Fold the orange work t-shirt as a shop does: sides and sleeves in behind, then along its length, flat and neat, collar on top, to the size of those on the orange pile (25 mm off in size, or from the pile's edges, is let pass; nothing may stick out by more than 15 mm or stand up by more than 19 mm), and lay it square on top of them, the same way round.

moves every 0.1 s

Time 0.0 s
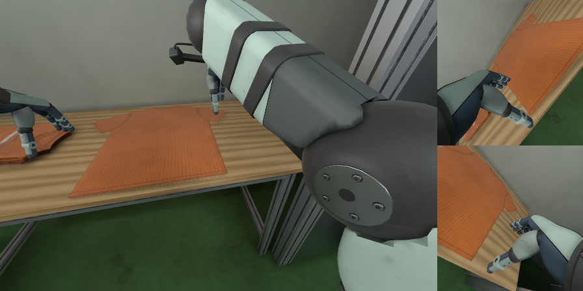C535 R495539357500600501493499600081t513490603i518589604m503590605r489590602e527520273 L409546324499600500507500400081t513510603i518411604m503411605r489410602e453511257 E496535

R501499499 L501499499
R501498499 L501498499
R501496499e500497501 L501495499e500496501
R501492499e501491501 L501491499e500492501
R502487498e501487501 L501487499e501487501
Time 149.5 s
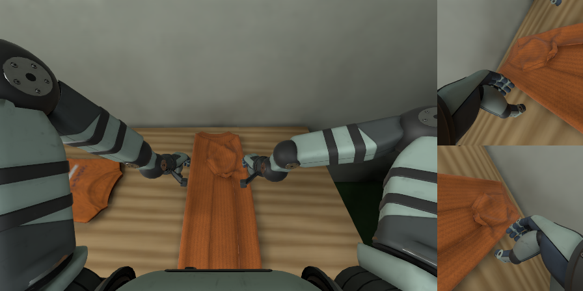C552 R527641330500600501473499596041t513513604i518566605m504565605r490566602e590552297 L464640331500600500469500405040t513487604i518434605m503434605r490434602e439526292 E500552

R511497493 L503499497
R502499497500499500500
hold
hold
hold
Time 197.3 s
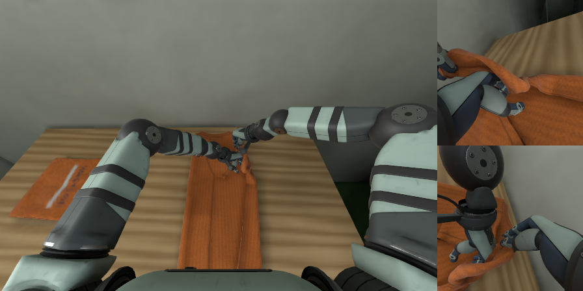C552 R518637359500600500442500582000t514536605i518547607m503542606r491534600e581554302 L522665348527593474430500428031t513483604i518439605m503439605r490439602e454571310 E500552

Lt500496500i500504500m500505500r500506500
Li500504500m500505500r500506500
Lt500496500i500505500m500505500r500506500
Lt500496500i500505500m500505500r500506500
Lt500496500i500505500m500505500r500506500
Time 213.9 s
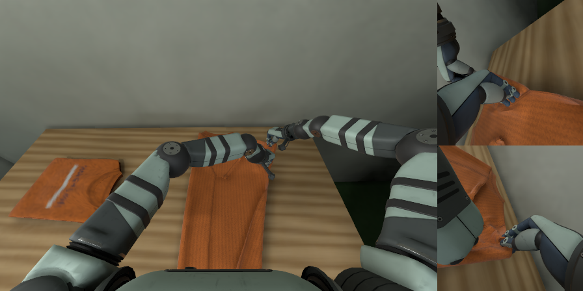C552 R557647370500600500449500586000t514536605i518547607m503542606r491534600e596562295 L548657346500600500426500432000t511452601i518462604m503461606r490461602e469586306 E500552

Lt500512504i501495500m500497500
hold
Li501499499
Lt499511503i501499500
hold
Lt498510503i501499501
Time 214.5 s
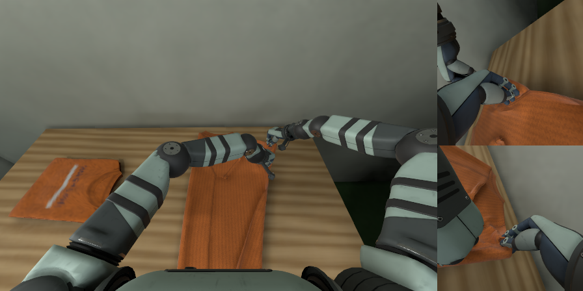C552 R557647370500600500449500586000t514536605i518547607m503542606r491534600e596562295 L548657346500600500426500432000t512454602i520458603m503459605r490458602e469586306 E500552

Lt498506502i501500500m500501500
Lt498507502m499500500
Lt497507502i501499501m500499500
hold
Lt497507502
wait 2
Lt497507502
hold
Lm501500500
Lm501500500
Lt496507502m499500500
Li501499501m499500500
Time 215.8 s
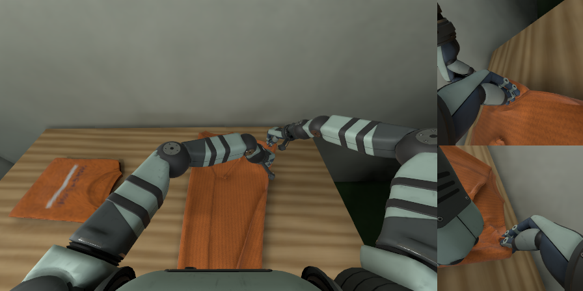C552 R557647370500600500449500586000t514536605i518547607m503542606r491534600e596562295 L548657346500600500426500432000t512455602i521459604m503459605r490458602e469586306 E500552

hold
hold
Lt496507502i501498500
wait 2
Li501499500
Lt496506501
hold
Lt496505501i500500501
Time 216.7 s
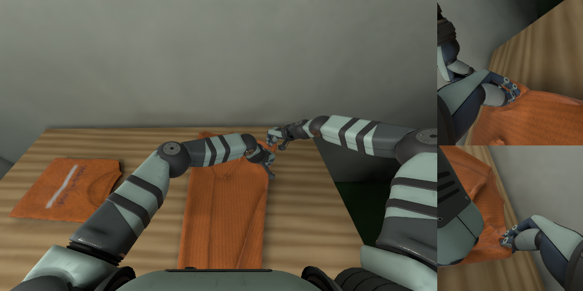C552 R557647370500600500449500586000t514536605i518547607m503542606r491534600e596562295 L548657346500600500426500432000t512457602i522459604m502460605r490458602e469586306 E500552

Li499500500m501500500
Li499500500
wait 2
Lt496504501
R499500499 Lt496505501i500501500m500499500
R501502499 L499500499500501500500t496511502i501496501m499494501r500495501
R503505499 L500500499t496522503i501486502m499482503r500490500
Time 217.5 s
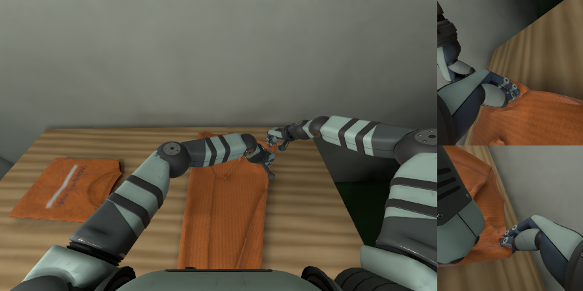C552 R558648370500600500449500586000t514536605i518547607m503542606r491534600e596562295 L548657346500600500426500433000t512457601i522458605m503460605r490457602e469586306 E500552

R505508499 L501501499500502500500t496529503i500476501m499481501r500480501
R506510499 L502501500500503500500i499481500m500487500r500485500
R507513499 L503501500500503500500t501511500i498490499m501491499r500489499
R507514499 L503501499501503500500
R508513499 L502502499500504500500t502501500i498500500
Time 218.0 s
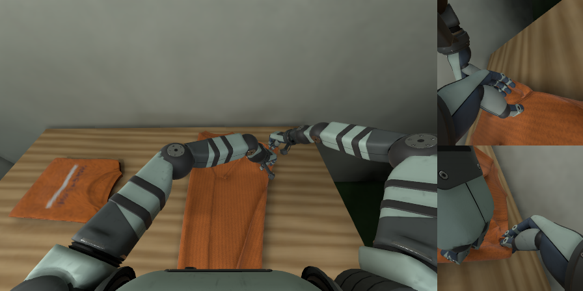C552 R562655370500600500449500586000t514536605i518547607m503542606r491534600e597566296 L550658347500600500422500437037t510486604i521436605m503437606r489437602e471586305 E500552

R508513499 L502502500500504500500
R507513499 L502501500500503500500t501500500
R506512499 L502501499500503500500t501499500i499501500
R505509499 L501501499t501499500m500500499
R504506499 L500500499500501500500
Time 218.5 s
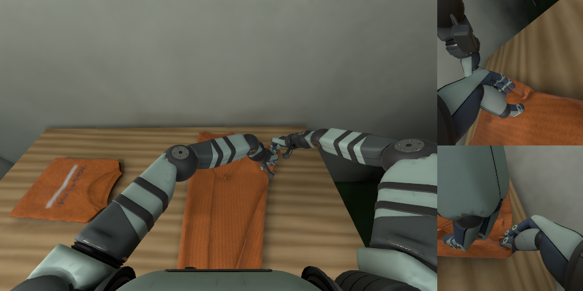C552 R566662371500600500449500586000t514536605i518547607m503542606r491534600e597571296 L552660347500600500419500441036t511485604i519437605m503437605r489436602e473587304 E500552

R502503499 Lt501499500i499500500
L499499499501501500500
hold
Lt501500500
L499499498
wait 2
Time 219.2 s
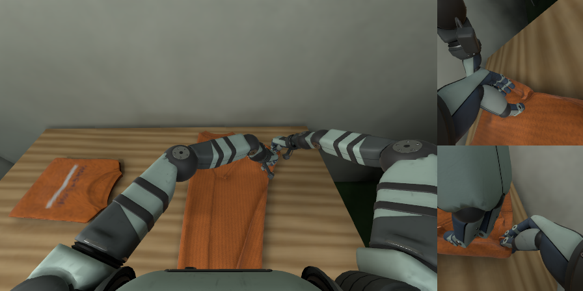C552 R566662371500600500449500586000t514536605i518547607m503542606r491534600e597572296 L552660347500600500419500442035t513485604i518436605m503437605r489436602e473587304 E500552

L499503498
L500507498
L501508498
L501508499
L500508498
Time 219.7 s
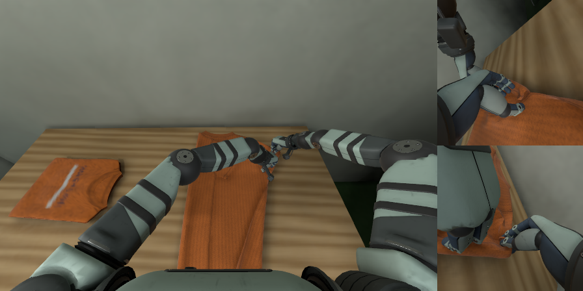C552 R566662371500600500449500586000t514536605i518547607m503542606r491534600e597572296 L553664347500600500419500442035t513485604i518436605m503437605r489436602e475589302 E500552

L500508498
L501508498
L500507498
L499504498
hold
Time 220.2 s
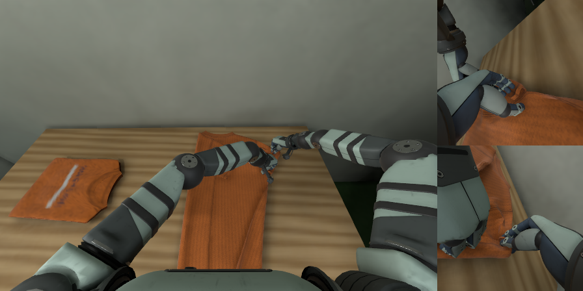C552 R566662371500600500449500586000t514536605i518547607m503542606r491534600e597572296 L553668347500600500419500442035t513485604i518436605m503437605r489436602e477592301 E500552

hold
hold
L499500498
L499501498
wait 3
L498500499
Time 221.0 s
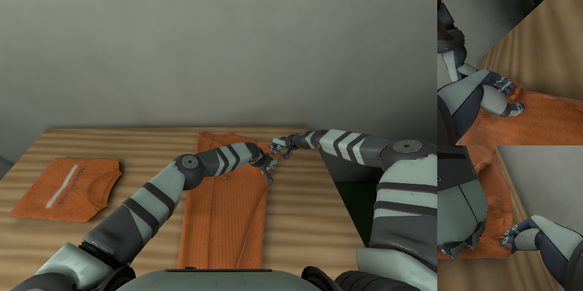C552 R566662371500600500449500586000t514536605i518547607m503541606r491534600e597572296 L554668347500600500419500442035t513485604i518436605m503437605r489436602e478592301 E500552

hold
L499500498
hold
hold
L498499499
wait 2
Li500501500
L498500499
hold
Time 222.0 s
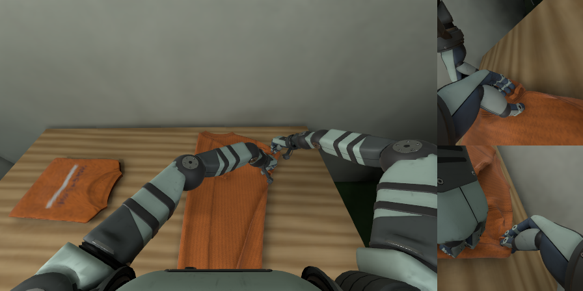C552 R566662371500600500449500586000t514536605i518547607m503541606r491534600e597572296 L553669347500600500419500442035t513485604i518437605m503437605r489436602e478592301 E500552

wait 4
L498501498
hold
Lm500499501
hold
hold
L498498499t500497500i500504500m500503500r500503500
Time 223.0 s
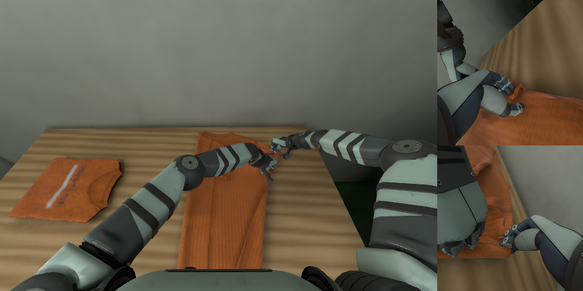C552 R566662371500600500449500586000t515536605i518547607m503541606r491534600e597572296 L554669347500600501419500442035t513485604i518437605m503437605r489436602e478593301 E500552

L498497499t500495500i500505500m500505500r500505500
Li500505500m500505500
L499498498t500496500i500505500m500505500r500504500
Lt500496500i500505500m500505500r500504500
Lt500496500i500506500m500506500r500504500
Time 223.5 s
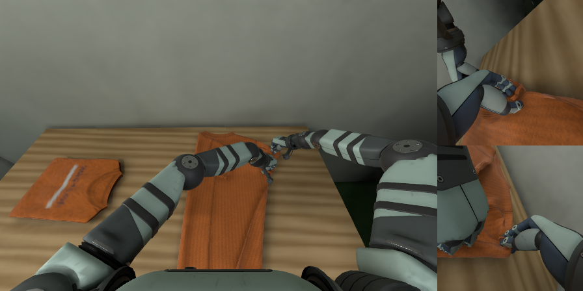C552 R566662371500600500449500586000t515536605i518547607m503541606r491534600e597571296 L553668347500600500419500442024t513479604i518443606m503443605r489442602e478592301 E500552

Lt500496500i500506500m500506500r500504500
Lt500496500i500506500m500506500r500504500
Lt500496500i500506500m500506500r500504500
Lt500496500i500506500m500506500r500504500
Lt500496500i500507500m500506500r500504500
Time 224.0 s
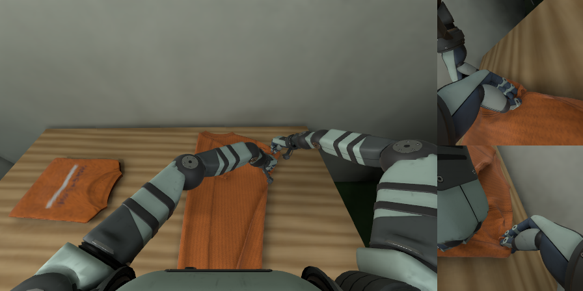C552 R566662371500600500449500586000t515536605i518547607m503541606r491534600e597572296 L553668347500600500419500442008t513473604i518453606m503453606r489449602e478592301 E500552

Lt500495500i500507499m500506499r500505500
Lt500495500i500507498m500506499r500505500
Lt500495500m500506500r500505500
Lt500494500m500504500r500505500
Lt500493500r500505500
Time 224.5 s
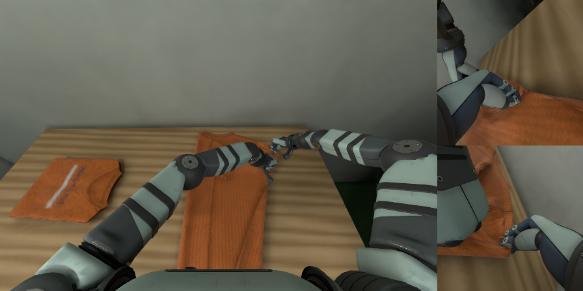C552 R566662371500600500449500586000t515536605i518547607m503541606r491534600e597572296 L553668347500600500419500442000t513469605i518459605m503460606r489456602e478592301 E500552

Lt500491499r500505500
Lt500491498i499500500r500504500
Lt502479491i498508497m501507496
Lt504465482i497517491m502512493
Lt507459473i497525485m502514491
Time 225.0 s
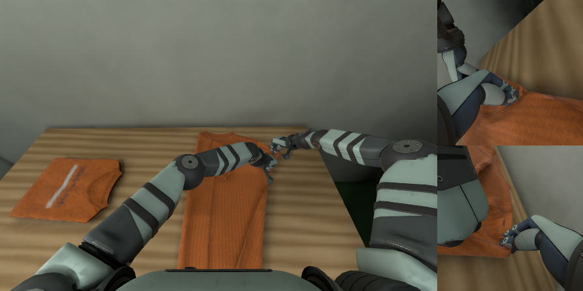C552 R566662371500600500449500586000t515536605i518547607m503541606r491534600e597572296 L554668347500600500419500442000t511460604i517457606m503463605r489462602e478592301 E500552

Lt508463475m502511493
Li496523487
Lt507468477
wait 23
Lt507470478
hold
hold
hold
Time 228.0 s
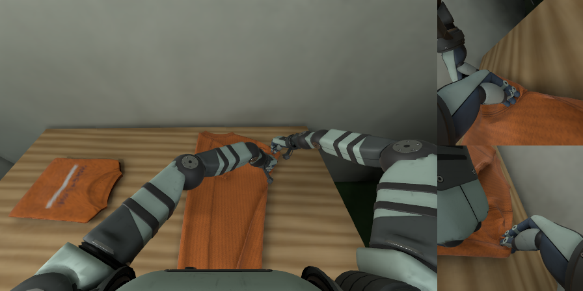C552 R566662371500600500449500586000t515536605i518547607m503541606r491534600e597572296 L553668347500600500419500442000t511452601i518461604m504468602r489462602e478592301 E500552

hold
Lm501506496
Lt507472480
hold
hold
hold
hold
hold
hold
hold
hold
Lt507475481
hold
hold
hold
Li497520488
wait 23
L500499497500500498500
R500499499 L502499496501501497500
L503499495502502497500e495507499
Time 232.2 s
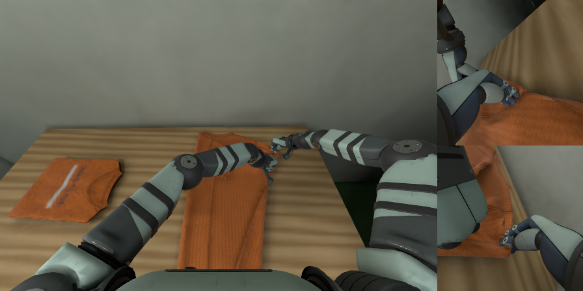C552 R566662371500600500449500586000t515536605i518547607m503541606r491534600e597572296 L554668346502600501418502442000t511448599i518462604m504468602r489462602e477593301 E500552

R501500500 L504499494503503496500
R501500500 L504499493503503495500
R501499500 L505499493503503495500
R502499500 L505499493503503495500
R502500500 L506499493503503494500
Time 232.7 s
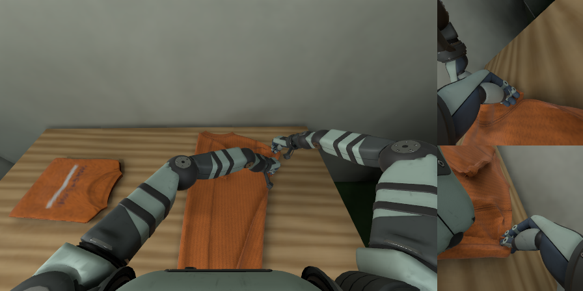C552 R567663371500600500449500586000t515536605i518547607m503541606r491534600e597572296 L558668344510599506416512447000t511448599i518462604m504468602r489462602e473596302 E500552

R502500499 L506499493503503494500
R501499499 L506499493503503495500
R501499500 L505499493503503495500
R501500500 L505499493503502494500
R501500499 L505500493503502494500
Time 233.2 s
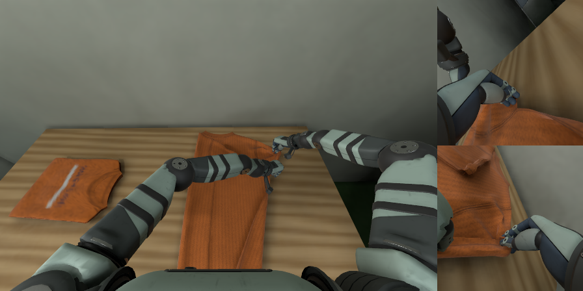C552 R568663372500600500449500586000t515536605i518547607m503541606r491534600e596573296 L562668341521597511415523453000t511448599i518462604m504468602r489462602e470599302 E500552

R502499499 L506499493503503495500
R502499500 L506499493503503495500
R502500500 L505499493502503495500
L504499495502502496500
L503499497502502497500
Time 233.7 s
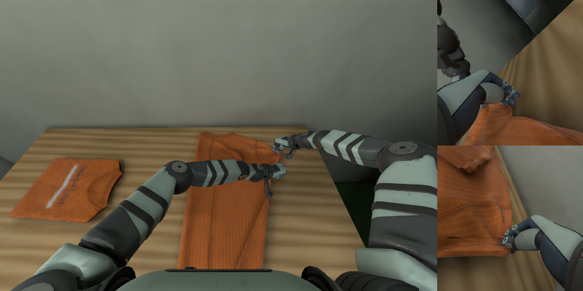C552 R570664372500600500449500586000t515536605i518547607m503541606r491534600e596573296 L566668338529595514415533458000t511448599i518462604m504468602r489462602e469602301 E500552

hold
L499499498
hold
L499499499
hold
R500499499
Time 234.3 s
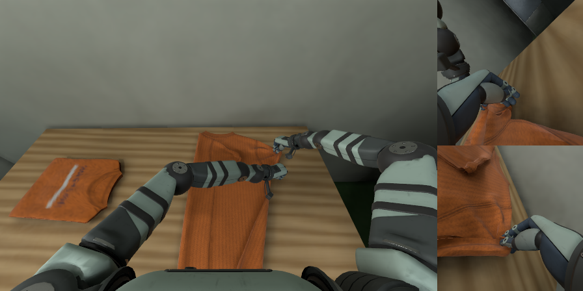C552 R570664372500600500449500586000t515536605i518547607m503541606r491534600e596573296 L566669338531594515415534460000t511448599i518463604m504468602r489462602e469602301 E500552

hold
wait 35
R502499499501502499500
R504499499501503499500 L500499498
R507499498500505500500 L501499498
R509499498500506500500 L501499497
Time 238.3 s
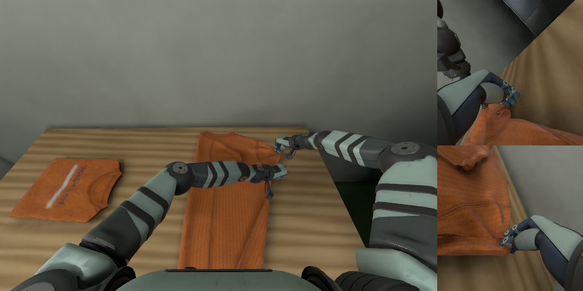C552 R572664372500600500453500588000t515536605i518547607m503541606r491534600e597573296 L567668338531594515415534460000t511448599i518463604m504468602r489462602e469602301 E500552

R511499498500507500500 L501499497
R511500497500507500500 L501499497
R511500497500507500500 L501499498
R512499498500507500500 L501499498
R511499498500507500500 L501499497
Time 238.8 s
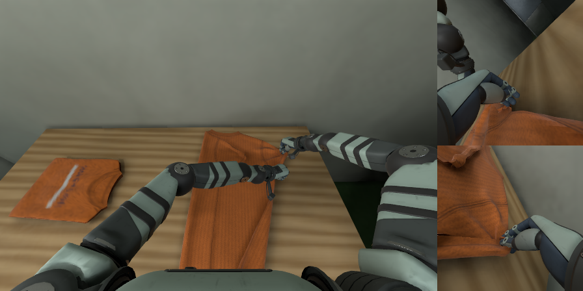C552 R578664372499600500465500594000t515536605i518547607m503541606r491534600e600573294 L568668337531594515415534460000t511448599i518463604m504468602r489462602e470602301 E500552

R510499498500506499500 L501499497
R507499498500505499500
R505499498500504500500 L500498498
R503499499 L499494497
L498489496
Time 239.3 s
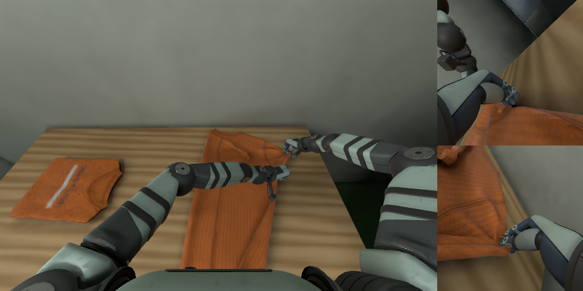C552 R582664371500600500473500596000t515536605i518547607m503541606r491534600e601573293 L569668336531594515415534460000t511448599i518463603m504468602r489462602e470602301 E500552

L496484497
L494480496
L491478495499500501500e488489508
Re500504500 L488478495498500503500
L483479496498500505500t502515506i501495501m499490503r500496500
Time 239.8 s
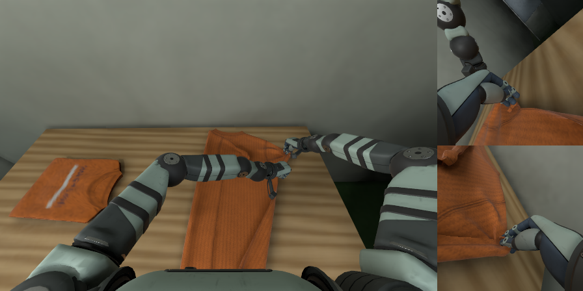C552 R582664371500600500473500596000t515536605i518547607m503541606r491534600e601573292 L566659335530594514415533459000t511448599i518463603m504468602r489462602e464595305 E500552

L478479496497500506500t501515506
L471480498497500507500t501512505i501498499
L465480498497500507500t501505503i500503498m499494503
L459481498497500506500t500508504i501500499m498493503e469481507
L455481499497500506500t499512504i501498501m498492503e465483505
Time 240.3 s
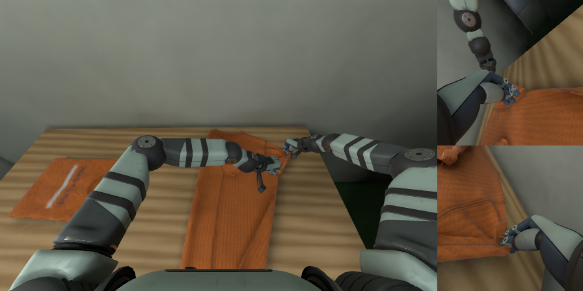C552 R582665371500600500473500596000t515536605i518547607m503541606r491534600e601574292 L548647333518598509412520457000t512451601i519460603m504465601r489458602e451584310 E500552

L452484500497500506500t499513504e464481503
L453486500497501506500t498511504e467484500
L460489500498501505500
L468491500498500503500i501499501
L481495500499500502500
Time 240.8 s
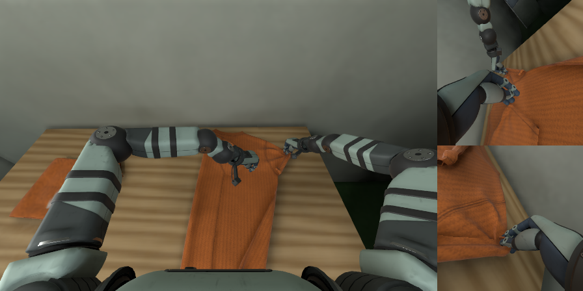C552 R583665371500600500473500596000t515536605i518547607m503541606r491534600e602574292 L526641333509600504410510457000t512452602i520460604m503463601r489458602e434576310 E500552

Li501498501m499494503
R500499499 Lt497511503i501498501
L500500499
hold
Lt497507502i501501500m499495502
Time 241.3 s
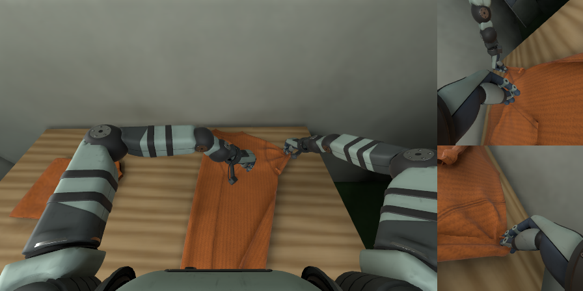C552 R583665371500600500473500596000t515536605i518547607m503541606r491534600e602574292 L525640333508600504410509457000t512453601i521460604m503463601r489458602e432575309 E500552

hold
R499498499 Lm500495502
hold
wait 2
Rt503537477i497475487m501491493r499503501 L493499499500499500500t496509503i500498501m499494503r500498500
Rt500516491i499491495m501504498r498513503 L485498499500498501500t495519504i501490502m499486504r500489501
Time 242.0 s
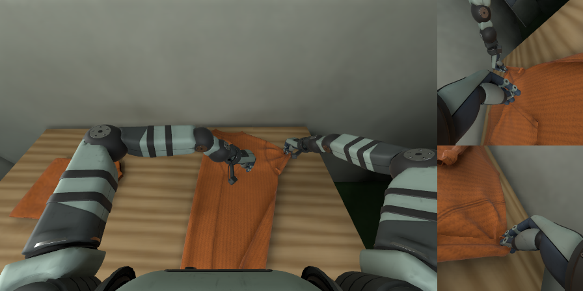C552 R582665371500600500473500596000t515536605i518547607m504541606r491534600e601574292 L524640333508600504410509457000t513453601i522460605m504462601r489457602e432575309 E500552

Rt497487499i499512500m499521501r498526503 L478497499500498501500t495530504i501479502m498477504r500480501
Rt496476500i499517499m499522501r498526502 L475497499499497501500t495533503i502477501m498476503r500484500
Rt497473499i499519498m499519499r500517500 L471497499499497501500t498523501i499483500m500483501r500487499
Rt499485500i499510499m500508499r501509499 L469497499499497501500t501510499i498492499m501491500e475501493
Rt500495500i500503500 L469498499499497501500e476501492
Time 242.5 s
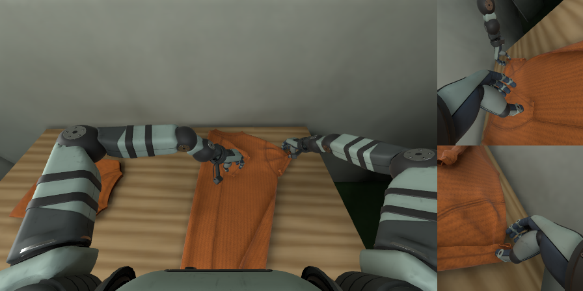C552 R583665371500600500473500596041t513513604i518566605m504566605r489563602e602574292 L510639333506600503413507452038t509486605i522435606m502436604r489436602e420573306 E500552

L469498499500496501500t502501500i498499500e476497490
Rt500501500m500499500r500501500 L469497499500496501500i498500500m500500501e476496489
R499498498 L469496499499496501500e476498488
R499495498 L469496499499497501500t501500500i499500500
R500491498 L468498499499497501500t501500500i499500500
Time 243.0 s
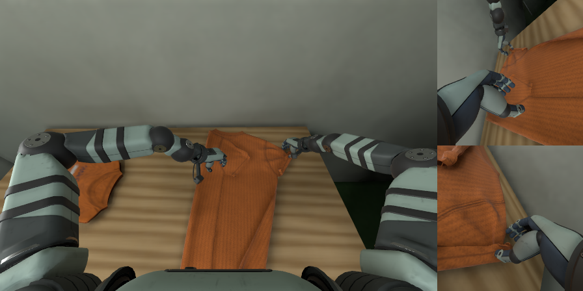C552 R583664371500600500473500596040t513513604i518566606m504566605r489566602e602573292 L494638333504600502416505446040t511487605i519435606m503434605r489434602e407572300 E500552

R502486498 L469497499499496501500t501500500
R503482498 L469497499499496501500t501500500i499500500
R505480497500498500500 L469497500500497501500t501500500
R506478495500495500500 L469497500500497501500
R507477492500494500500 L469497499499496501500e480501482
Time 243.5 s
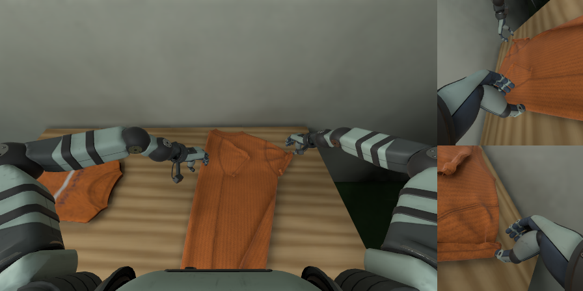C552 R585655370500600500469500595040t513513604i518566606m504565605r489566602e605567289 L477636333502600502420503440040t512487605i518434606m503434605r489434602e395570290 E500552

R507478490500493500500 L470497499499496501500e483502483
R508479488500493500500 L471498499499497501500e484501483
R507480488500494500500 L474497499500497501500
R507483489500495500500 L478497499500498501500
R506488490500496500500 L483499499500498501500
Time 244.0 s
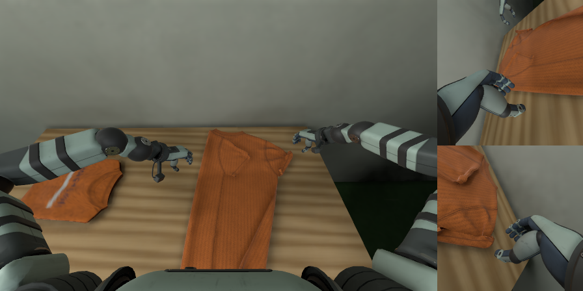C552 R589644365500600500459500591040t513513604i518566606m504565605r489566602e610562282 L462635333501600501423501436040t512487605i518434606m503434605r489434602e387570281 E500552

R503493495 L491499500
R500497498
hold
L500500499
hold
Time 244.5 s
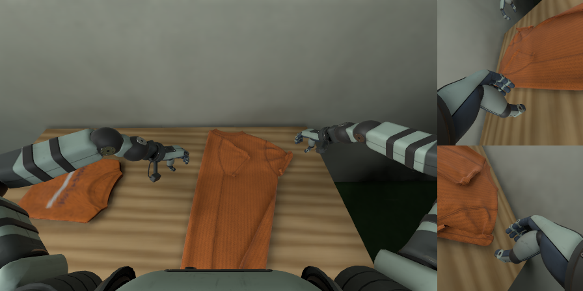C552 R590642364500600500457500590040t513513604i518566606m504565605r489566602e611561280 L460635333500600500424501435040t512487605i518434606m503434605r489434602e386570280 E500552

hold
R500499498
L501500499
R501499499
hold
